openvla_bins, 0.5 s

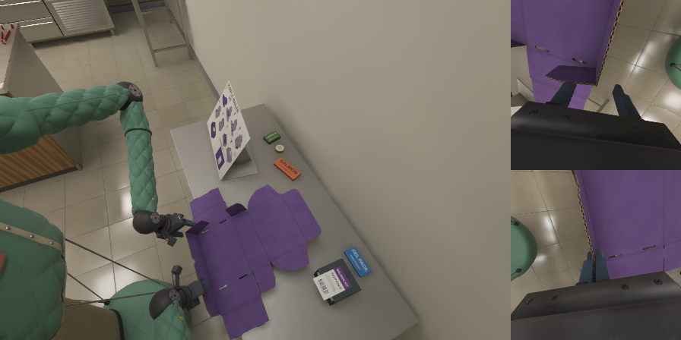R -187 427 899, 35 18 92, 81 -56 -19, 3. L -283 249 1020, 44 34 83, -80 58 19, 66. Base. Camera 1814, 2 -59 -81

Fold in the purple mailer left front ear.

129 129 128 128 128 128 0 149 167 103 124 131 129 26 128 128 128
